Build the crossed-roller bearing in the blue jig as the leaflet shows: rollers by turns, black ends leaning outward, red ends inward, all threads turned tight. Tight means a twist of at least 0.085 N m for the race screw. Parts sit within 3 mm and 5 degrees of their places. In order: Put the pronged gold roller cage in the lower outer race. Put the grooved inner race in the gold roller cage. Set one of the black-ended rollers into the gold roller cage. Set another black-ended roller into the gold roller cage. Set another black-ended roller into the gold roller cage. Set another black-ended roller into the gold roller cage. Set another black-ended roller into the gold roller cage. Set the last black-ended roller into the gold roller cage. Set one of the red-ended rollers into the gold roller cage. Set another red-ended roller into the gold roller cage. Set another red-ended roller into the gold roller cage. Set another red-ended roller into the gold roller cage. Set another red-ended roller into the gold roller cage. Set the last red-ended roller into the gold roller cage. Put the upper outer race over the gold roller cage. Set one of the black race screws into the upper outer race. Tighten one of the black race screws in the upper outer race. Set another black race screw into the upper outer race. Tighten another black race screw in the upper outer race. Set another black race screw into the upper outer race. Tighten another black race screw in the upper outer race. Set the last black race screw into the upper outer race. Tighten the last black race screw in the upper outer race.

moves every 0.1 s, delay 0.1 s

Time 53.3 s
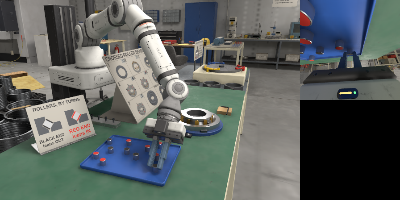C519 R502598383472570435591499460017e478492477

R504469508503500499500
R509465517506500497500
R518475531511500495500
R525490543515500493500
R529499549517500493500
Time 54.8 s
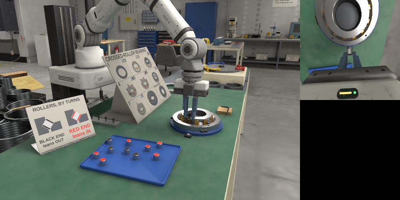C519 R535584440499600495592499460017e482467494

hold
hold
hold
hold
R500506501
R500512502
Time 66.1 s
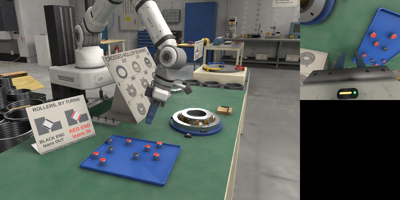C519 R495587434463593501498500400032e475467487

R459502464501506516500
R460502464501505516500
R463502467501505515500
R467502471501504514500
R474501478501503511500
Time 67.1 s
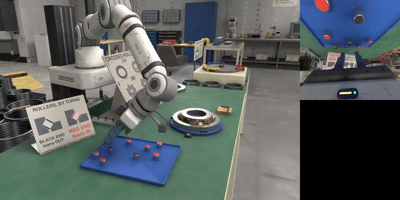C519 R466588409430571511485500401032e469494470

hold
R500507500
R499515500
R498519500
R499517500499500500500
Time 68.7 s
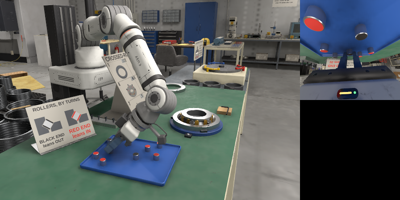C519 R466598409430571510485499401017e469501469

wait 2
R499489501
R501479502
R507468509500502498500
R515465518499505495500
R527475530498509491500
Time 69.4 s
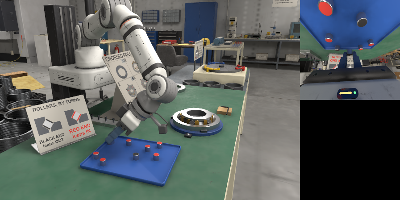C519 R468588411432572511483499401017e469494470

R536490541497513488500
R541500545496514487500
R542501545496514487500
R541501545495514487500
R541500545494515487500
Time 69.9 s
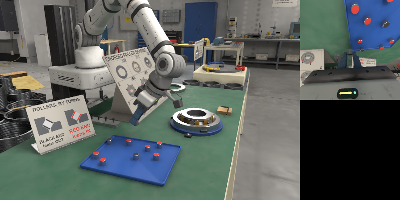C519 R487584433452586519461499408017e473476480

R542500544494515487500
R542500544493514487500
R542501543493514488500
R541500543492514488500
R541500542491514489500
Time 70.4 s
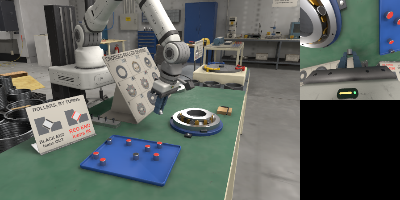C519 R509584456477596517439499421017e477462493

R540499542491514489500
R539500540491513490500
R536499536491512491500
R527499528493509494500
R518499519495506496500
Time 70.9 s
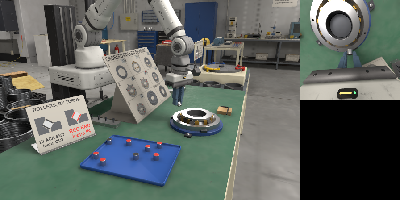C519 R529584477497600503422499438017e482453509

R509500509498503497500
hold
hold
hold
hold
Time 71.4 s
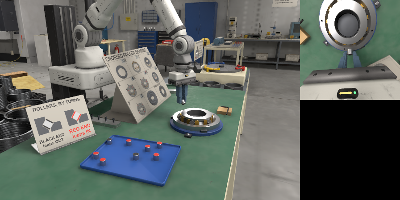C519 R532584480500600500419500441017e483452513

R500506500
R500512499
R501517498
R501516497
R502513497
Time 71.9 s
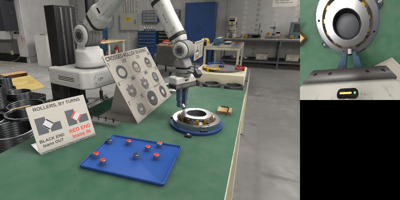C519 R533589480500600500419500441017e485455511

R503508497
R503506496
R503505496500500500510
R501503498500500500507
hold
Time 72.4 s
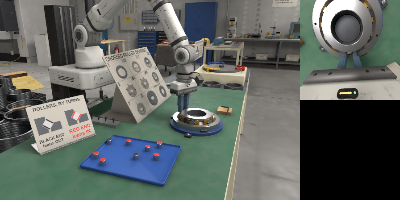C519 R534594478500600500419500441024e488459509

R500499500
hold
hold
hold
hold
R499492502
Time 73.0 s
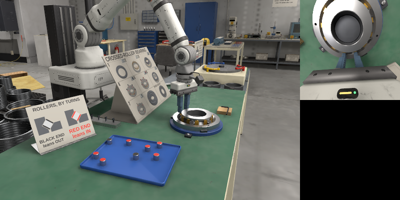C519 R534593478500600500419500441024e488459509

R496483502
R486478496502499502500
R475479488505498505508
R467488477509497507500
R461498471511496508500
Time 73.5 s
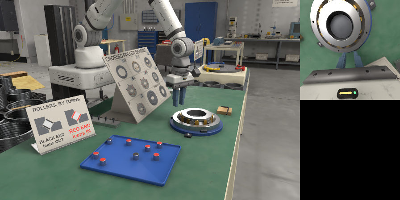C519 R527585475496600505421500439025e483454509

R458503468511495508500
R458504467510495509500
R458503467510496509500
R458503467510496509500
R457502467510495510500
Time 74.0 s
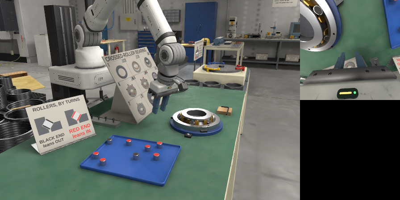C519 R505586457480595523426500433032e476460494

R457502467510495510500
R458502466509495510500
R458503466509495510500
R458502467509496510500
R458502467509496510500
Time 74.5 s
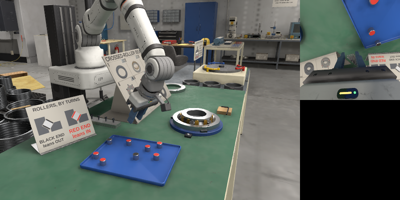C519 R483588439461584537432500427032e469474479

R460501468508495510500
R464502471507496509500
R473501478505497507500
R482501485504498505500
R492500493502498503500
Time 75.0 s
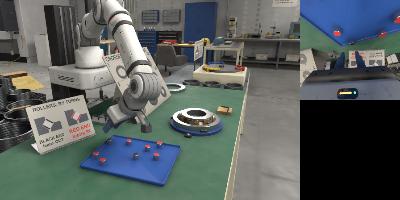C519 R465588425447572544437500423032e463490468

R497500498
hold
hold
hold
R500507500
R500515501
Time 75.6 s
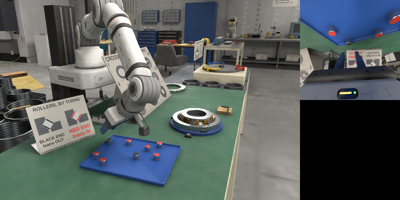C519 R463588424445571544438500422032e462493467

R500518501
R500517501
R500512500499500500500
R500508500
hold
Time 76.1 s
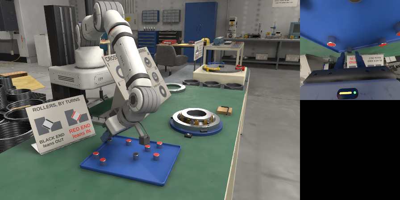C519 R463596424445571544438500422032e463499466

hold
R500499500500500500481
hold
hold
hold
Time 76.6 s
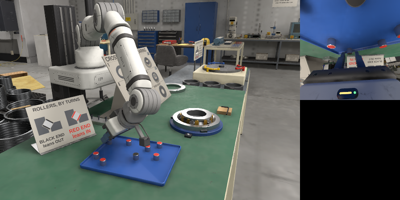C519 R463597424445571544438499422026e463499466

hold
hold
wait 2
R499491500
R501481501500501500500
R507469505499503498500
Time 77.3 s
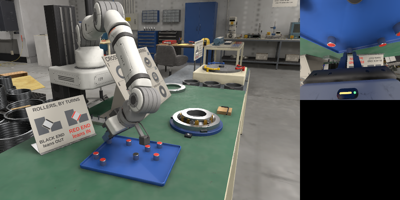C519 R463595424445571544438499422017e463498466

R515465512498506497500
R527475519496511496500
R536490524494515494500
R541499526493516494500
R541500527492517494500
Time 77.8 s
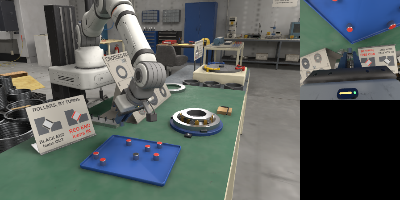C519 R476583432458578547425499434017e464484471

R541501528492517494500
R541500526492517494500
R541500526492516495500
R541500526491516495500
R540501526491517496500
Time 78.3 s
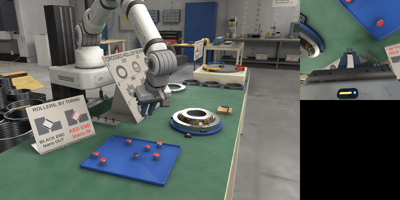C519 R498584447480588544409499459017e469472479

R540500525491517497500
R540500524491516497500
R540500525490516497500
R539500525490517498500
R538500524490517499500
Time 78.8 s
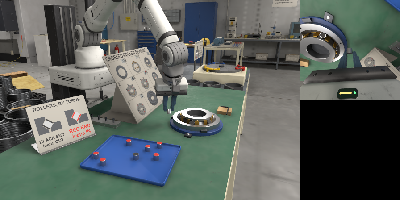C519 R519584460496595531401500489017e475463491

R538500524490516500500
R538499524490516501500
R539499524490516501500
R538500524491516501500
R537500523491516502500
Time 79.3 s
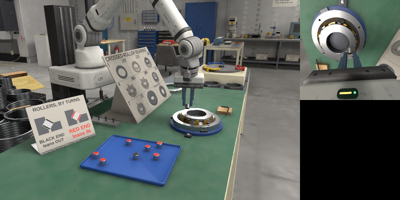C519 R539584473502599513402500519017e484459504

R534499522491516502500
R527499518493513502500
R518499513495509502500
R509500506
hold
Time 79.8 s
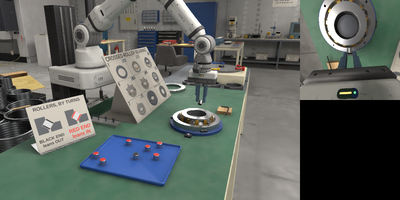C519 R554584482500600500408500540017e493461515

hold
hold
R500499500
hold
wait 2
R500506500
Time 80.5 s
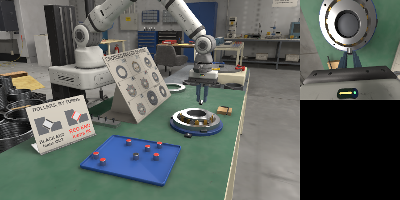C519 R554584483500600500408500540017e493461515

R500512499
R499516499
R499516498
R498512497
R498507496
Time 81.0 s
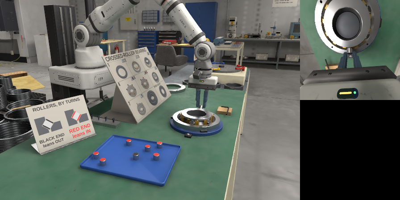C519 R554591482500600500408500540017e495465514

R498505495
R498505495500500500510
R499503497500500500507
hold
hold
